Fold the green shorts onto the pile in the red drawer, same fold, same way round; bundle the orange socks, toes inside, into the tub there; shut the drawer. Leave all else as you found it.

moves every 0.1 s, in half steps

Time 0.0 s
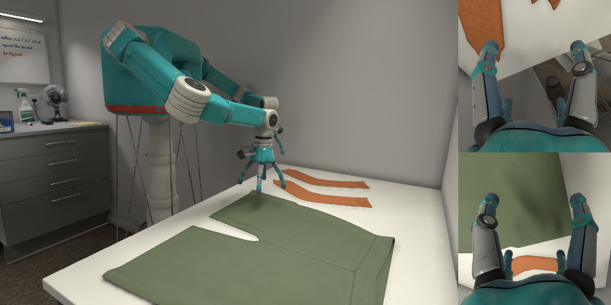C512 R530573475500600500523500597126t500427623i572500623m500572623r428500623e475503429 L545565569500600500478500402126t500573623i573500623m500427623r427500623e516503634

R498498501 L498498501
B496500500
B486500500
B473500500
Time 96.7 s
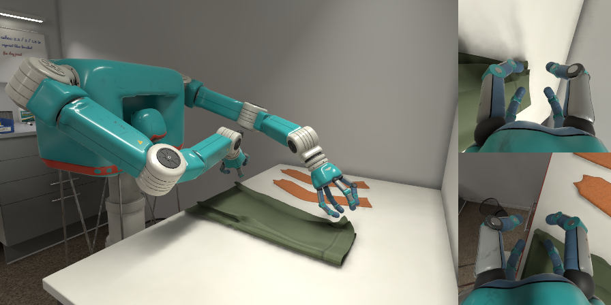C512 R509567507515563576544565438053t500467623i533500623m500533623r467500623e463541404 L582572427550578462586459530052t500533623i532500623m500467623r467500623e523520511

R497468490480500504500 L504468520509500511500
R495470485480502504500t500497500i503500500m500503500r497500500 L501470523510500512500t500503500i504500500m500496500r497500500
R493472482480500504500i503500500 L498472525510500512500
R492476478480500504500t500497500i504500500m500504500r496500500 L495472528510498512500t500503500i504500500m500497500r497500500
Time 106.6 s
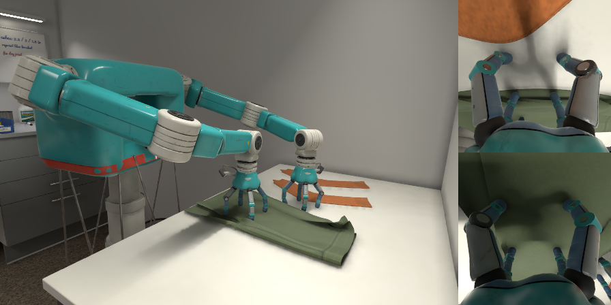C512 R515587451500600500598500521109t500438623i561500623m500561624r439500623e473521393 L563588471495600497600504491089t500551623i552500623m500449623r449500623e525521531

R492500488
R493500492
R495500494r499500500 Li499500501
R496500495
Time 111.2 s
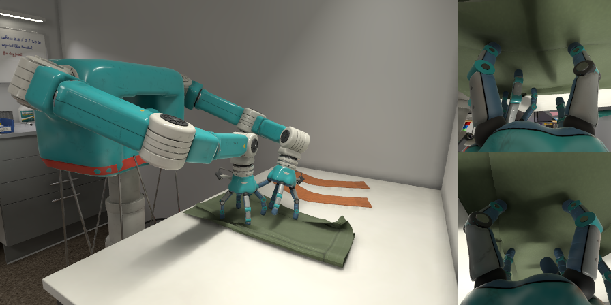C512 R513588446502600502598498518111t500439623i561500623m500563622r436500623e471522386 L536582445470592476595527486126t500569623i570500623m500416616r431500623e523527524

Ri501500500 L492506488m500509505
R504496520m500501501r501500501 L498506491m500512506
Ri502500500m500500501 L502508496m500514507
Rr502500501 L507508502m500516507
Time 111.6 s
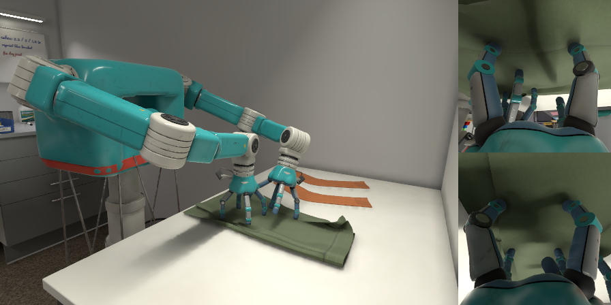C512 R513588446501600502598499518112t500438623i561500623m500563623r436500623e472522387 L536582446471592475595527486126t500569623i569500623m500419618r431500623e523527525

R503498519t500500501m500499501 L514506507m500517507
Rm500499500 L520506512m500518508
Rr503500501 L524508516m500519507
R496500514t500501500i499500500m500499500 L530506519m500520507
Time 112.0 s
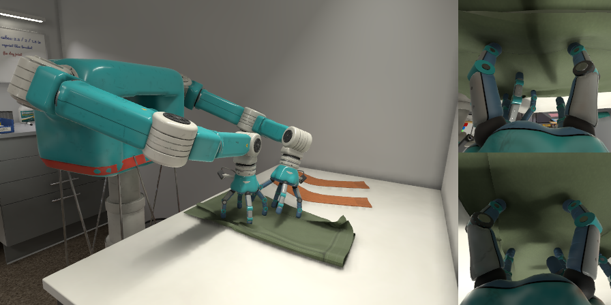C512 R514588447500600501598500519112t500438623i561500623m500563623r437500623e472522389 L539583449472593476596526488126t500569624i568500623m500425621r431500623e523526526

Rt500505500i493500501m500493501r508500501 L531504524i501500500m500518506
Rt500510501i486500501m500485502r514500502 L532504525m500516505
R494502508t500511501i484500501m500483502r517500502 L532504525t500501499
Rt500506501i489500501m500488502r511500501 L531502526i504500499m500509503
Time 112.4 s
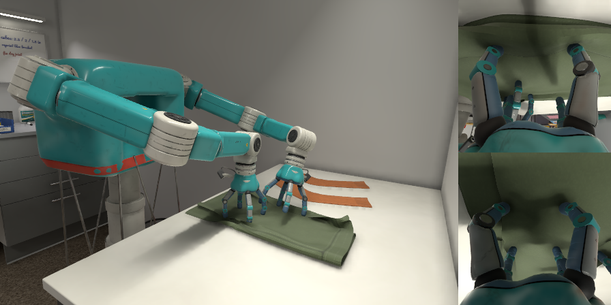C512 R514587448500600500598500519098t500445624i554500624m500557624r443500624e472521390 L544583453473593477596525490120t500569624i566500624m500435625r431500623e523525528

Rt500502500i495500500m500494501r506500500 L533504527m500508502
R497504503500498500500i499500500m500499500r503500500 L528504526i505500499m500499500
R497504503t500499499i500500499r501500499 L525502526i506500498m500491497
Rt500500499m500500499 L524502525m500489497
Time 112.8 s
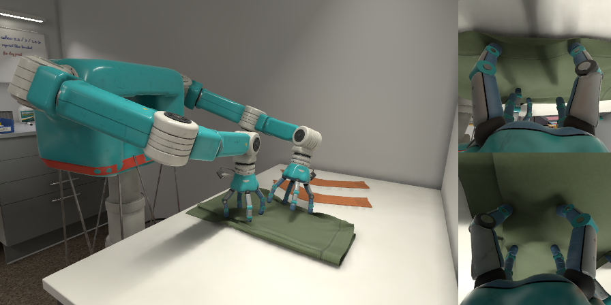C512 R514587448501600500598499520092t500447624i551500624m500553624r446500624e472521390 L550583457474594477596525491116t500569623i569500624m500439626r431500623e524525529

Rm500499499r502500499 L521500521m500492497
R497502503t500501500i499500500 L516498515i501500500
L513498512i498500501m500498499
Rt500501500 L511498509
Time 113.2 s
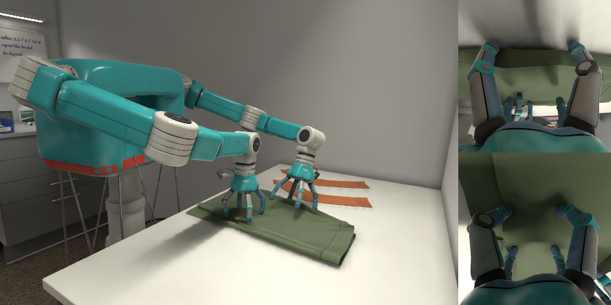C512 R514587448501600500598499520092t500448623i551500623m500553623r446500623e472521390 L554584461474594477596525491125t500570623i572500623m500432623r431500623e524524530

R497502503 L507498508
L504496505i498500500
L501496504i499500500
hold
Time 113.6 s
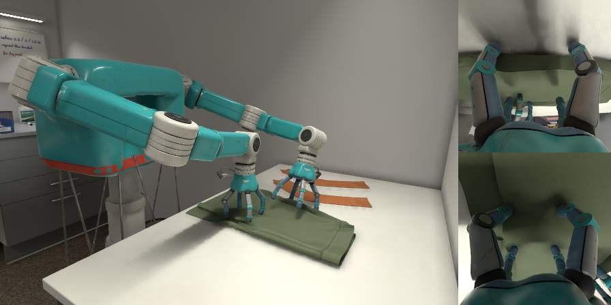C512 R514587448501600500598499520091t500448623i551500623m500553623r446500623e472521390 L556583462474594476596525490125t500570623i569500623m500431623r431500623e524524530

L498498501
hold
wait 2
R497494503t500508500i489500500m500489500r512500500 L500496500t500491501i492500500m500508500r509500500
R497484503t500519498i474500496m500473497r528500497 L500492500t500487501i488500500m500511500r512500500
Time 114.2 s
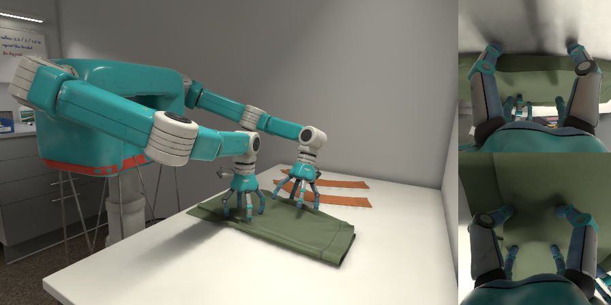C512 R514587449500600500598500521083t500452623i547500623m500548623r451500623e472521390 L556583462474594477596525491117t500565623i565500624m500435624r435500624e524524530

R497470503t500530494i460500489m500459490r542500490 L501486502i489500500m500511500r512500500
R495458504t500530491i461500484m500460485r541500485 L503482503t500492500i489500500m500511500r511500500
R495460504503504500500t500529489i467500484m500466483r534500484 L505478503t500495500i489500500m500511500r511500500
R494468502504510502500t500490505i518500508m500517507r483500507 L507474502t500496500i489500500m500511500r511500500
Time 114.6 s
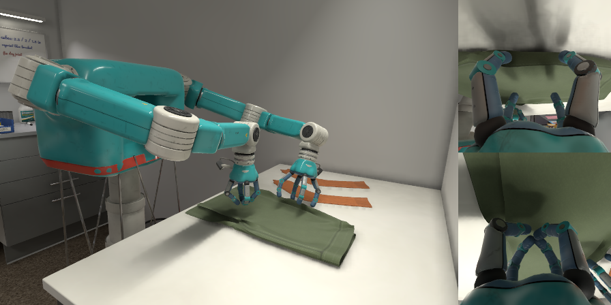C512 R513580449500600501598500518006t500487614i506500610m500507611r493500611e473518388 L557580462474594477596525490092t500554624i551500623m500449624r449500623e525523530

R496480501503508503500t500482508i525500512 L504482502t500495500i489500500m500511500r511500500
R497492503501504502500i527500511 Lt500493500i489500500m500511500r512500500
L498496501t500492500i488500500m500512500r512500500
R498498501i506500501 Lt500491500i494500500m500505500r505500500
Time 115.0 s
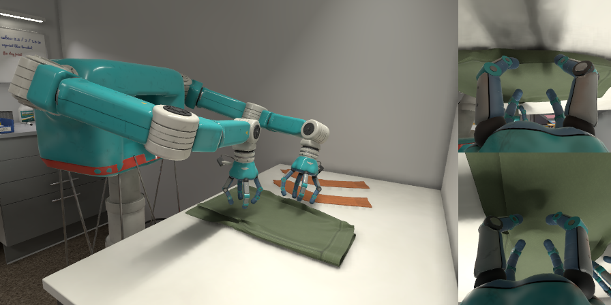C512 R513578449499600502599501515053t500466623i533500623m500533623r467500623e473518388 L558578462474594476596525491072t500547624i539500624m500461624r462500623e525522530

Lt500492500i495500500m500505500r505500500
Lt500489500i496500500m500504500r503500500
Lt500494499i489500498m500512498r511500498
Lt500497500i498500500m500502500r502500500
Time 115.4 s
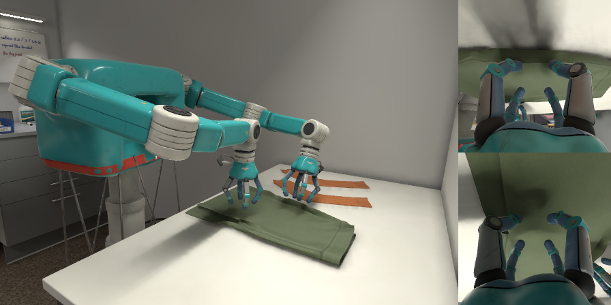C512 R513578449499600502599501515054t500466623i534500623m500534623r466500623e473518388 L558578462474594476596525491055t500536623i532500623m500468623r468500623e525521530

Lt500497500
R498496504501504502500
R498494507503506500500 L502496499500500497500m500498500r498500500
R499494508504510502500 L503494497502500496500
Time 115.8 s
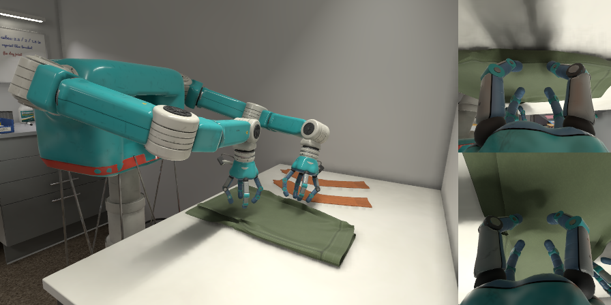C512 R513578450499600504599501512054t500466623i534500623m500534623r466500623e473518388 L558578462475594477597524491055t500534623i534500623m500466623r466500623e525521530

R501492510505514503500 L505492493502500496500
R500490516508520503500 L506490492500500494500
R500488518510524505500 L509488492501500492500
R501486523511526507500 L511486491502500490500
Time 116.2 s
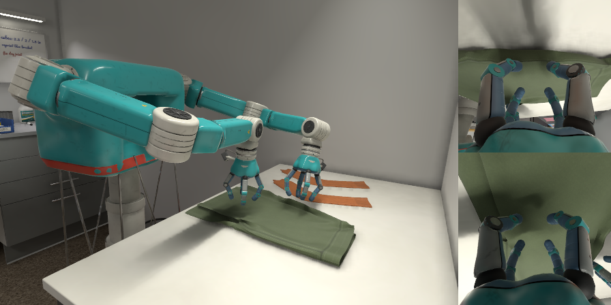C512 R513576454496599511600504497054t500466623i534500623m500534623r466500623e473519389 L560577460479595478598519491055t500534623i534500623m500466623r466500623e526520529

R501486526514528507500 L511486488503500492500
R501486526514530507500 L511488488503500492500
R500486524514530507500 L509488489502500490500
R500486524512530505500 L511488491502498490500
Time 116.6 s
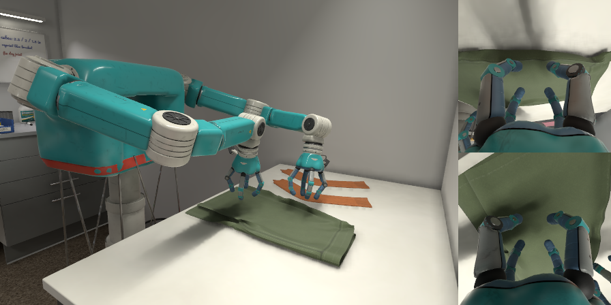C512 R514573460495597522596511475054t500466623i534500623m500534623r466500623e472521390 L563575458486597480599513491055t500534623i534500623m500466623r466500623e526518526

R500486524512530505500 L512486490502498490500
R502486524514528507500 L511486488502500490500
R502486524514528507500 L511486488502500490500
R500486524514530507500 L511486488503500492500
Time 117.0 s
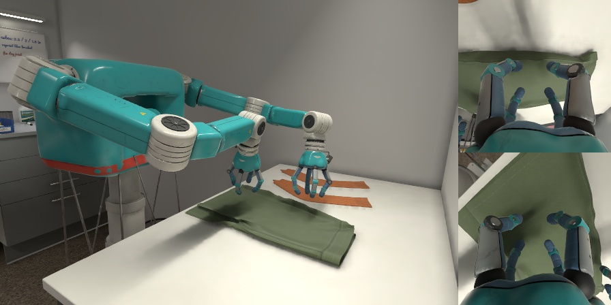C512 R515571465496595532588519456054t500466623i534500623m500534623r466500623e472524391 L566572455493598481600506492055t500534623i534500623m500466623r466500623e526516524

R498486525512530505500 L511486488503500492500
R500486524512530505500 L509488489502500490500
R501486526514530507500e497506500 L511488491502500490500
R501486526514528507500 L512486490502500490500
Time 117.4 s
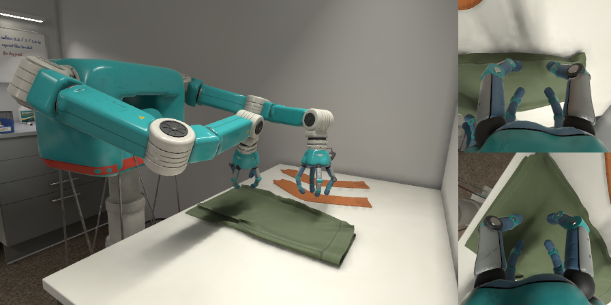C512 R515568471500591542575528440054t500466623i534500623m500534623r466500623e471526391 L569570453499599484600499492055t500534623i534500623m500466623r466500623e526514520

R500486524512528505500 L511486488502500490500
R500486524512530505500 L509488489502500490500
R501486526514530507500 L509488489502498490500
R501486526514530507500 L511486488502498490500
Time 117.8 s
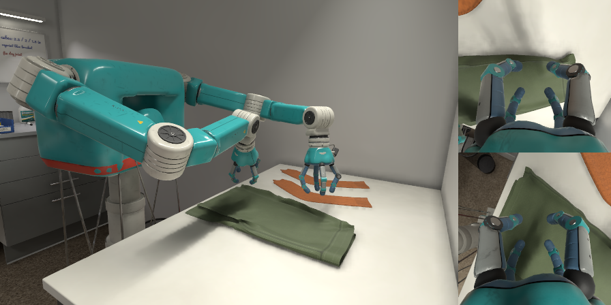C512 R516566476506586550558538428054t500466623i534500623m500534623r466500623e470528391 L571568450507599485599492493055t500534623i534500623m500466623r466500623e526512518

R500486524514530507500 L511486488502500490500
R500488524512528505500 L512486490503500492500
R500488524511528507500 L511488491503500492500
R498488523511526507500 L508488491502500490500
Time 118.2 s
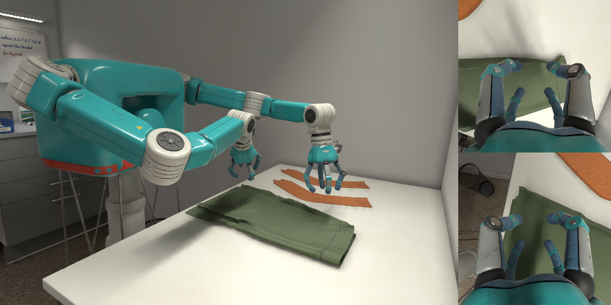C512 R516563482513582556539547421054t500466623i534500623m500534623r466500623e468532393 L574566448513598487599486492055t500534623i534500623m500466623r466500623e526510514

R498488520510522505500 L506490492502500493500
R500490516508518503500 L505490493500500494500
R499492511507514502500 L505492496502500496500
R498494510504510502500 L503494497502500496500
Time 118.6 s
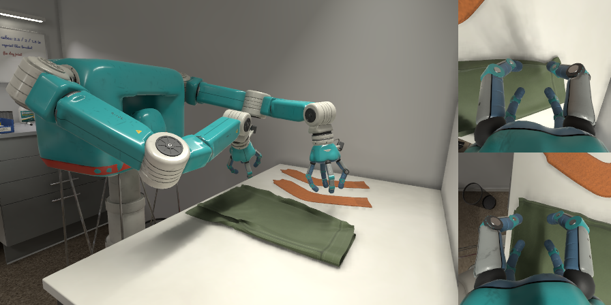C512 R516562485518579559528553420054t500466623i534500623m500534623r466500623e467534394 L576564447517598489598482492055t500534623i534500623m500466623r466500623e526509512

L500496497
R500498503500502500500
R498498501 L500496500
hold
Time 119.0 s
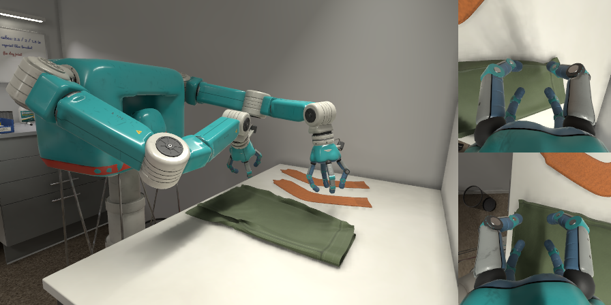C512 R516562485519579558527553420054t500466623i534500623m500534623r466500623e467534395 L576564446518598489598482492055t500534623i534500623m500466623r466500623e526509512

hold
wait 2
B500500505
B499500515
B499500528
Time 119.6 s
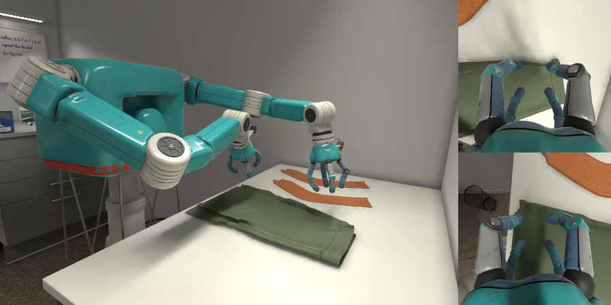C512 R516562486518579559528553420054t500466623i534500623m500534623r466500623e468534395 L577564449518598489598482494055t500534623i534500623m500466623r466500623e525509513

L497496505 B499501540
B498502551
R501498502 B497504559
R500498503 B498506566
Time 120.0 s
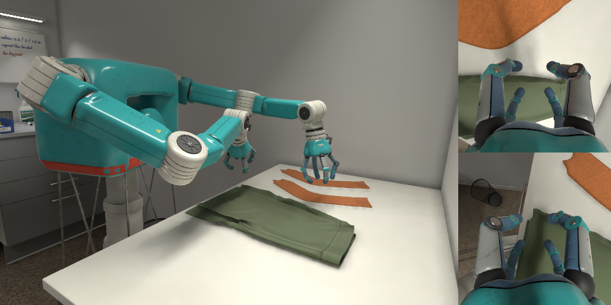C512 R512562499510579561539553425054t500466623i534500623m500534623r466500623e477534402 L577564471519598492598481508055t500534623i534500623m500466623r466500623e516509527

L498496501 B498508572
L501498504 B497510575
B497513576
B498516577
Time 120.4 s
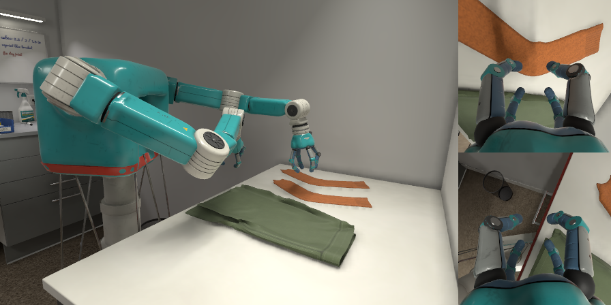C512 R502562517497579561554553435054t500466623i534500623m500534623r466500623e489534414 L572564503521598496594481528055t500534623i534500623m500466623r466500623e501509545

L500498500500498500500 B499518576
R500498503 B500520570
L500498500500500500500 B501523558
R502498499 L502498499 B501526543
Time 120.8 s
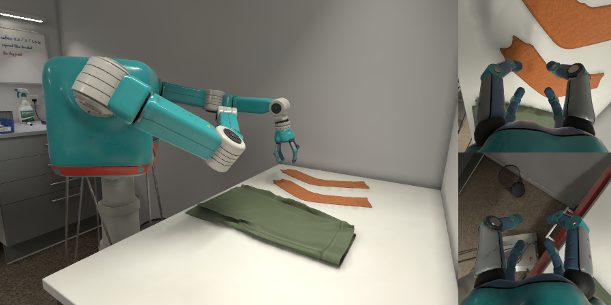C512 R489562533484579559567553448054t500466623i534500623m500534623r466500623e499534430 L561564534521598500586481548055t500534623i534500623m500466623r466500623e483509560

B501528530
B501530520
L497496497 B500531510
hold
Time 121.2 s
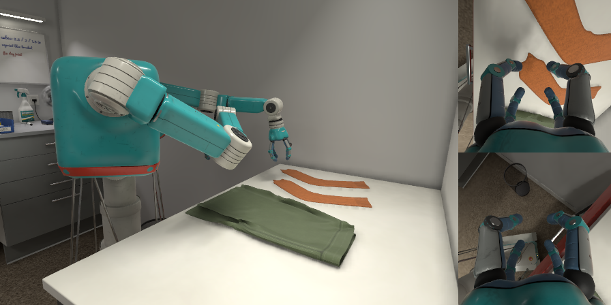C512 R486562537480579558570553452054t500466623i534500623m500534623r466500623e502534435 L557564542521598502582482554055t500534623i534500623m500466623r466500623e477509564

hold
hold
R500498500
hold
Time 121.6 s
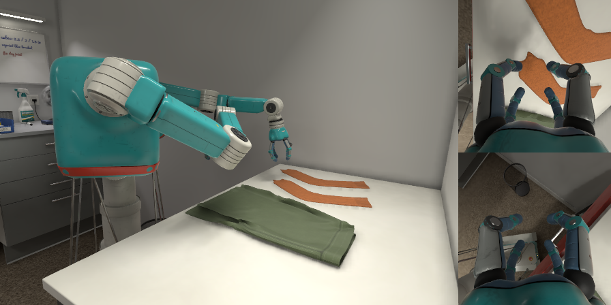C512 R486562537480579558570553452054t500466623i534500623m500534623r466500623e502534434 L557564542521598502582482554055t500534623i534500623m500466623r466500623e478509563

L499496498
hold
hold
hold
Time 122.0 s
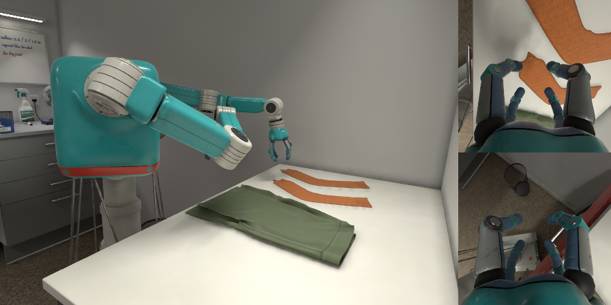C512 R486562537480579558570553452054t500466623i534500623m500534623r466500623e502534435 L557564542521598502582482554055t500534623i534500623m500466623r466500623e477509563

R499498490499500498500t500502500i499500500m500498500r501500500 L497496500500498500500t500498500i498500500m500502500r502500500 B500500500
R502498480497498497500t500503499i496500499m500496499r504500499 Lt500496499i495500499m500505499r504500499
R501496467497498497500t500510497i487500496m500486496r513500496 L498498501498494501500t500491498i487500497m500512497r512500497
R503496455496498495500t500503499i497500499m500496499r503500499 L497498497498494501500t500499500i499500500m500501500r501500500
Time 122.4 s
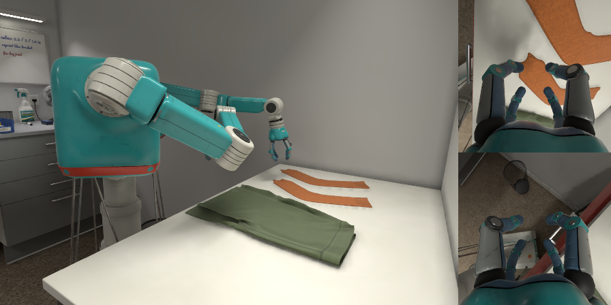C512 R487562533480580557571551452046t500470622i530500622m500529622r470500622e504535432 L557564543520598502581482556046t500530623i530500623m500470622r470500622e477509563

R506498439493496492500t500499501i501500501m500502501r498500501 L497496497498492501500
R510498428492494491500 L499498498498488501500t500504501
R513498417491494489500t500497501 L497500497497484503500
R517498406490492488500i502500501e527492430 L496498495497484503500
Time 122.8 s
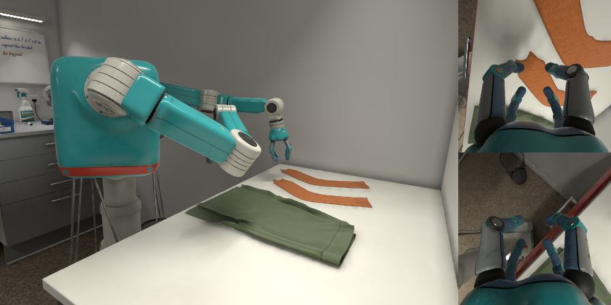C512 R489562518484584552576544452048t500469623i531500623m500531623r469500623e508535420 L557565542519598502576484563049t500531623i531500623m500469623r469500623e478509562

R519500399488492486500e526486423 L493498495497482503500
R523500398488492486500m500501500 L492500494495482504500
R526500401487492485500 L491502492497480505500
R530500406487490485500 L491502492497480505500
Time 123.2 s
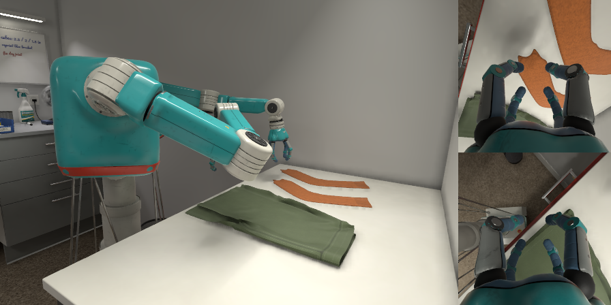C512 R494562495490590543583531454050t500468623i532500623m500531623r468500623e512532403 L556565541515599502567488573050t500531623i531500623m500468623r468500623e478509561

R534500413485490486500 L491500489497482503500
R539500419485492486500 L489502491497480503500
R543500427487492485500 L488502489495480504500
R545502433488492486500 L488502489495480504500
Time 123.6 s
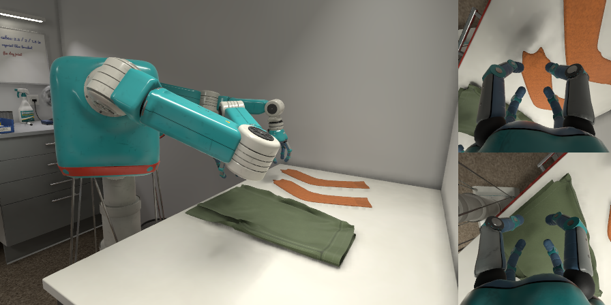C512 R503563477498594534589517457050t500468623i532500623m500532623r468500623e514527389 L554566539512599501555492583050t500531623i531500623m500468623r468500623e478510560

R549502440488492486500 L487502488495482504500
R555502448487490485500 L485502486497482503500
R562504455487490490500 L485504486497480503500
R568506460488490495500 L484504487495480504500
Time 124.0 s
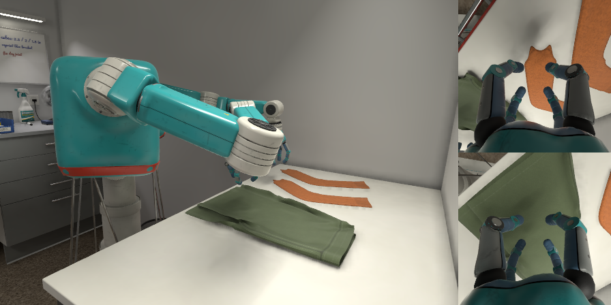C512 R515564465505597525593505463050t500468623i532500623m500532623r468500623e514522380 L551567536510599500543495590050t500531623i531500623m500468623r468500623e478512561

R575506465487488498500 L479504481497478505500
R580508471487486500500e507474496 L472504474498476504500
R584510475489486502500 L463504466498476504500
R587510478490488501500 L453506461498476504500
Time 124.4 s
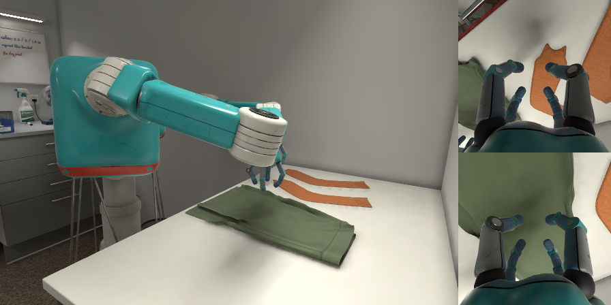C512 R533567458502599517596503472050t500468623i532500623m500532623r468500623e515517378 L545569531507600500527498596050t500532623i531500623m500468623r468500623e476514562

R585512480489488499500 L448506455498476504500
R584514481489486499500 L446506452500476506500
R579514485489486499500 L447508451500476506500e494514502
R573516487489488499500 L449510449498476504500
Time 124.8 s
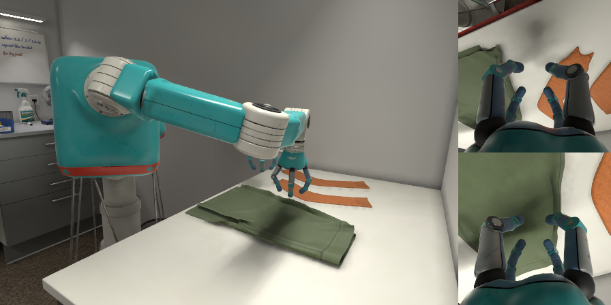C512 R552570454501600509598501481050t500468623i532500623m500532623r468500623e517515385 L534571520504600501509499600050t500532623i531500623m500468623r468500623e474518564

R565516489487488500500 L454510455498474504500
R555516490489488499500 L462510459497476505500
R545514491492492499500 L472512464498484504500
R536514490496496498500 L477512470500492503500
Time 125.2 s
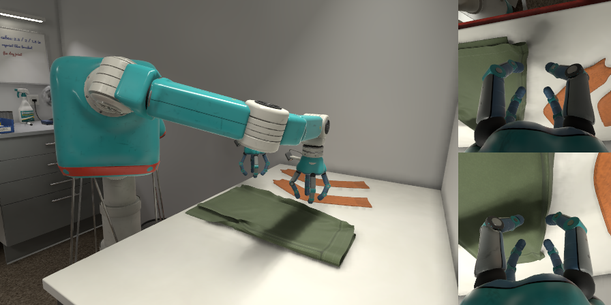C512 R564574451500600501599500489050t500468623i532500623m500532623r468500623e519514394 L526575512501600500493500600050t500532623i531500623m500468623r468500623e474522562

R529516491 L482512476
R525516492 L486514480500498500500
R517512496 L489514484
R513510497 L491512487
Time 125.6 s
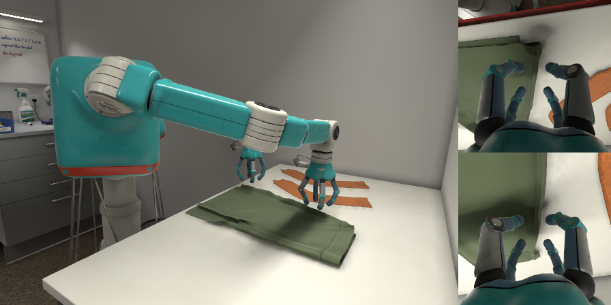C512 R570578450500600500599500489050t500468623i532500623m500532623r468500623e519515398 L523578507500600500490500600050t500532623i531500623m500468623r468500623e474525560

R509508498 L492508491
R504506499 L495506494
R502502499 L496504495
R499502498 L497502497
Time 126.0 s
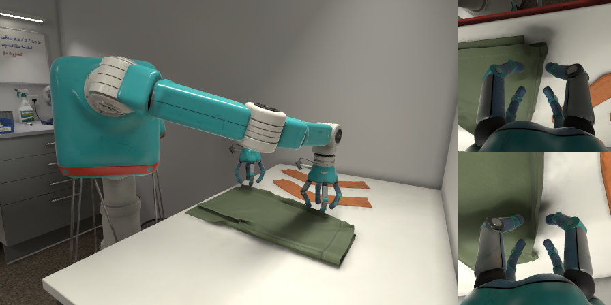C512 R572580449500600500599500489050t500468623i532500623m500532623r468500623e519516400 L522580506500600500491500600050t500532623i531500623m500468623r468500623e473526559

R499500498
hold
hold
R498500501 L498502501
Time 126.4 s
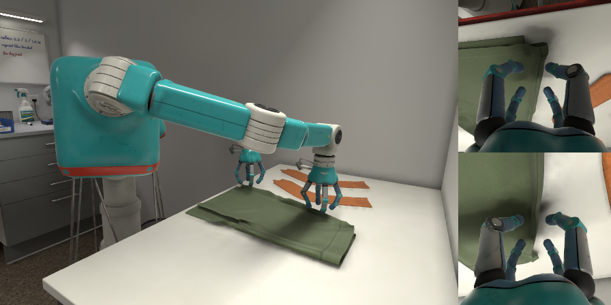C512 R572581449500600500599500489050t500468623i532500623m500532623r468500623e518516400 L522580505500600500491500600050t500532623i531500623m500468623r468500623e473526559

R498504501 L498506501
R497510500498498501500 L497512503
R499514498 L497518503
R499516498 L498520504
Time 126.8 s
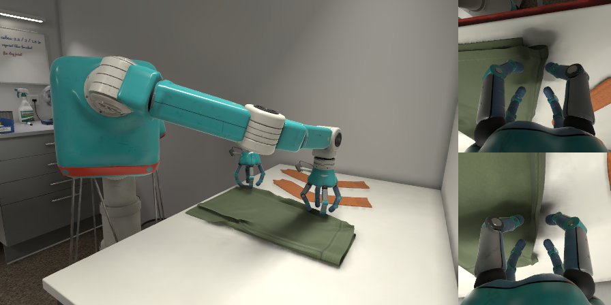C512 R572583450500600500600500490050t500468623i532500623m500532623r468500623e518518402 L522584506500600500491500600050t500532623i531500623m500468623r468500623e473528559

R499516498 L498518504
R497512500 L497514503500502500500
R498508501 L498508501
L498502501
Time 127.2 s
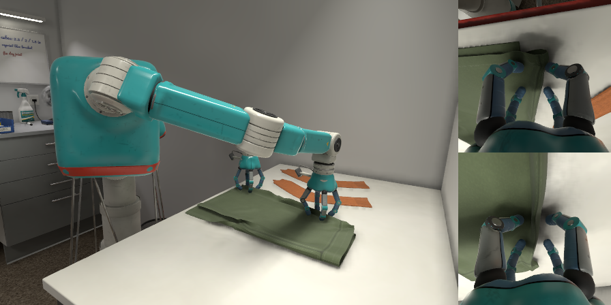C512 R572587450500600500600500490050t500468623i532500623m500532623r468500623e518519403 L521587507500600500492500600050t500532623i531500623m500468623r468500623e472529559

hold
hold
Rt500503500i497500500m500497500r503500500 Lt500497500i497500500m500503500r503500500
Rt500510497i485500495m500485496r514500496 Lt500491497i487500496m500513496r513500496
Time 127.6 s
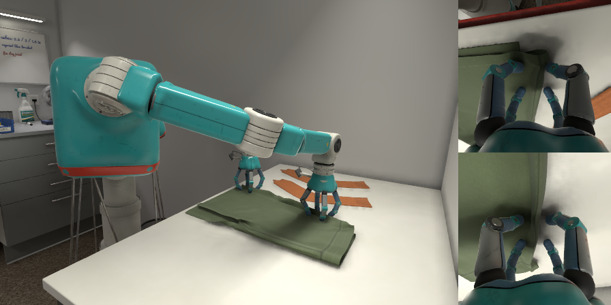C512 R572587450500600500600500490049t500469623i531500623m500531623r468500623e518519403 L521587507500600500492500600049t500531623i531500623m500469623r469500623e472529559

Rt500521492i470500487m500471487r529500488 Lt500481493i474500489m500526489r526500490
Rt500525488i465500480m500465480r534500481 Lt500477490i469500484m500531484r531500485
Rt500517492i477500487m500477487r523500487 Lt500482492i476500487m500524488
Rt500505499i494500499m500493498r508500498 Lt500492498i490500497m500509497r509500497
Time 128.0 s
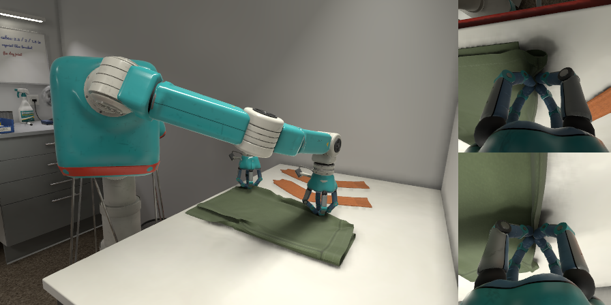C512 R572587450500600500600500490006t500489616i506500613m500508614r491500614e518519403 L521587507500600500491500600006t500511616i506500613m500491614r491500615e472529559

Rt500501502i498500502m500497501r504500501 Lt500498501i498500502m500504500r504500500
Rm500496501 Lt500499502i500500503m500503501r503500501
Rt500505499i494500498m500492497r508500497 Lt500497500i497500501m500506499r506500499
Rt500510495i488500493m500485492r515500492 Lt500492497i492500497m500511495r511500495
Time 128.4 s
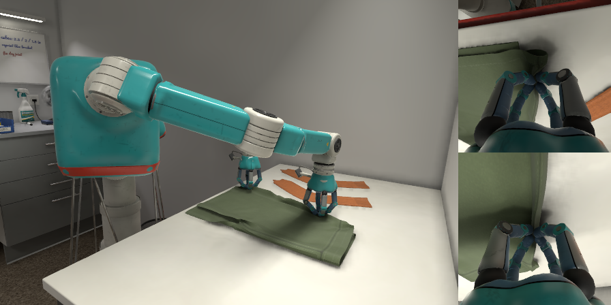C512 R572587450500600500600500490007t500488619i507500616m500509617r490500618e518519403 L521587507500600500491500600008t500512619i506500617m500490618r490500618e472529559

Rt500513493i485500491m500482489r518500489 Lt500489495i488500494m500515492r515500492
Rt500516490i480500486m500477484r523500484 Lt500484491i482500488m500521486r521500486
Rt500517489i479500484m500477482r524500482 Lt500483489i480500485m500523484r523500483
Rt500517489i478500484m500476482 Lt500481487i478500482m500525481r525500481
